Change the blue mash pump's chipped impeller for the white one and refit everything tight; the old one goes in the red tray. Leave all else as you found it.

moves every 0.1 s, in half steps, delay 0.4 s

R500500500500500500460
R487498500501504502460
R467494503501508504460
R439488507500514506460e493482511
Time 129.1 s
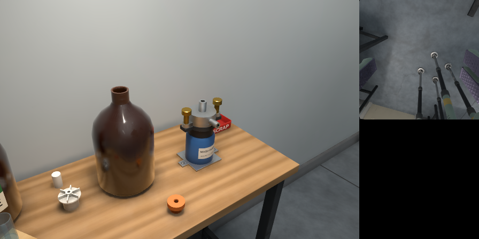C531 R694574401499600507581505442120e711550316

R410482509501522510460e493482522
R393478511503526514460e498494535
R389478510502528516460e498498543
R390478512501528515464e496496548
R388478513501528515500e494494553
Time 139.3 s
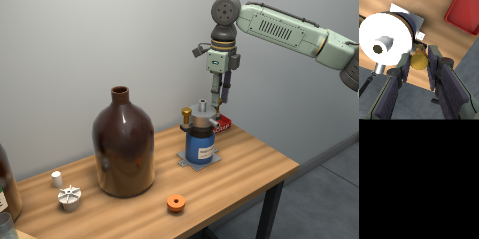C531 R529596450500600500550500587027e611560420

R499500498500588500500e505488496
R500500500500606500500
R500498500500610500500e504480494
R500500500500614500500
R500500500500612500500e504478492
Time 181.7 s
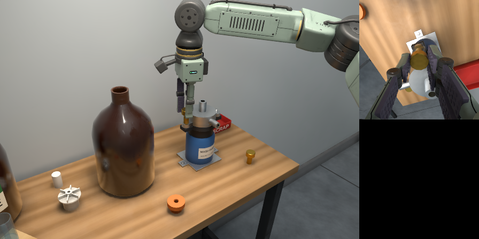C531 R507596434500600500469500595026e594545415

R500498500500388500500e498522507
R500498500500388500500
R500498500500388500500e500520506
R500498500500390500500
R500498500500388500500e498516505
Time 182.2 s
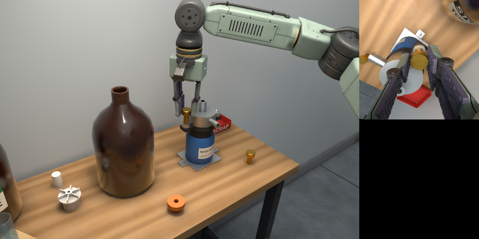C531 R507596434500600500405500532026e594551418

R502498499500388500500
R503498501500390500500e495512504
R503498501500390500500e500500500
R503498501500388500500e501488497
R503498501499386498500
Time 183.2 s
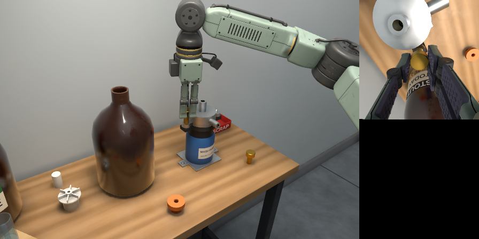C531 R506596434500600500529500404026e593558420

R501498504502388499500e500500500
R501498504500390500500e502484495
R501498504500388500500e503492497
R501498504502388499500
R501498504501388502500e499514504
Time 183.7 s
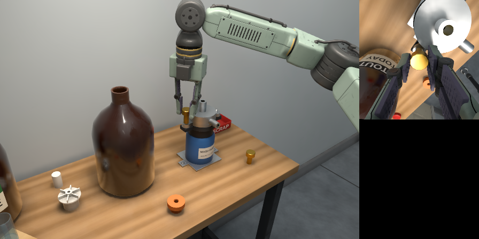C531 R506596434500600500597500477026e593559420

R501498504501392502500
R501498504501392502500e497510503
R501498504501418502500
R501498502501460502500
hold
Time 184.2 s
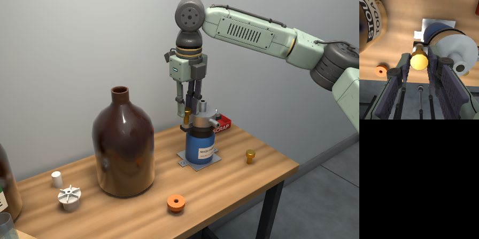C531 R507596434501600500570500572026e592559420

hold
R499498503500502500511
hold
hold
R500498500
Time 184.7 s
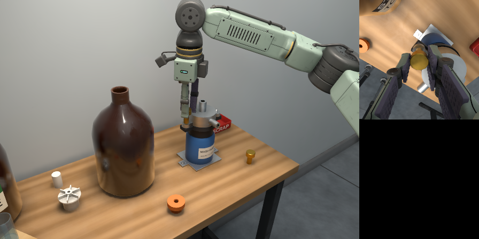C531 R507596434500600500528500596026e592561421

R500500500501508502500
R500500500500546500500
R500500500500588500500e503486497
R500500500500606500500
R502500499500610500500e505482496
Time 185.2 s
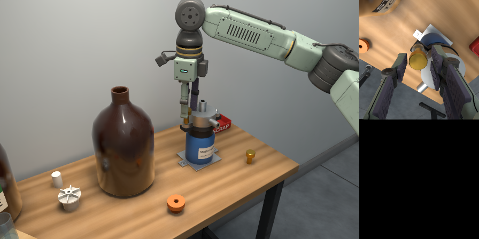C531 R507596434500600500530500596037e592561421

R500500500500614500500
R500500500500614500500e504480494
R500502500500610500500
R500500500500612500500e504480494
R500500500500614500500
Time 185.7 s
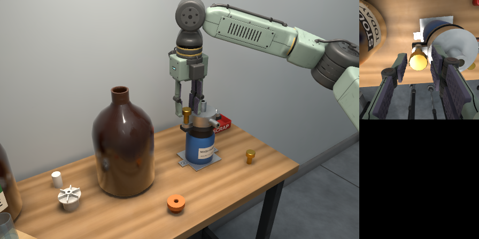C531 R507596434500600500591500541037e593558420

R500498500500612500500e504478492
R500500500500612500500
R500500500500614500500e501474491
R500500500500610500500
R500498500500614500500e503474490
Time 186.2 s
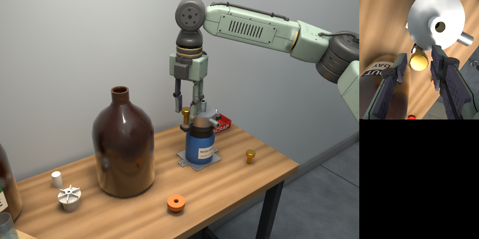C531 R507596434500600500582500443037e594553419

R500500500500614500500e501496497
R500500500500612500500
R500502500500612500500
R500498500500614500500e501502502
R500498500500614500500
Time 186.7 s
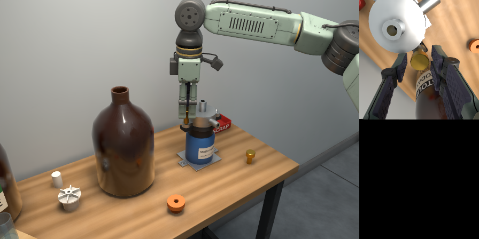C531 R507596434500600500491500400037e594547416

R500502500500614500500e501504502
R500500500500610500500
R500500500500612500500
R500500500500614500500e500500500
R500500500500610500500
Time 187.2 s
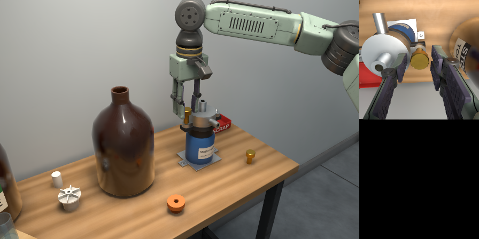C531 R507596434500600500409500458037e594547416

R500500500500612500500
R500498500500610500500e501506502
R500500500500608500500
R501502502500598500500
R500500500500558500500
